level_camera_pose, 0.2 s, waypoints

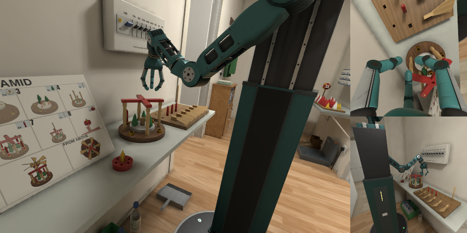R -106 151 885, -2 100 2, 16 3 -99, 34, tips 0 -25 152, 22 13 152, -22 13 153. Base. Camera 1112, 3 32 95, 100 -9 0
R473538471498600502516503401034t500500500i500500500m500500500 B500500500

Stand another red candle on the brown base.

R483540482499600502515502401034i500500499m500500499
